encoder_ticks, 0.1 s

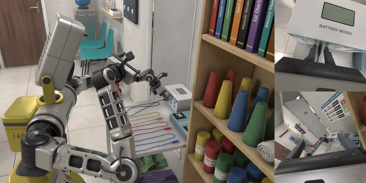R joints 81 16 -29 124 -119 74 59, 370 42 1301, 49 87 -7, 77 -47 -42, 110. L joints 58 64 -53 72 -117 61 21, 583 518 890, 55 15 -82, 26 -97 0, 26. Torso joints 359. Base. Camera 347 -863 1635, 3 89 -45, 100 -3 1
2970,2235,1713,3462,696,2894,2720,110,2714,2778,1446,2868,716,2737,2287,26,359,0,0,2048

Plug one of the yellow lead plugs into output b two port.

2970,2235,1714,3462,696,2894,2720,110,2720,2798,1453,2904,720,2759,2301,26,359,0,0,2048
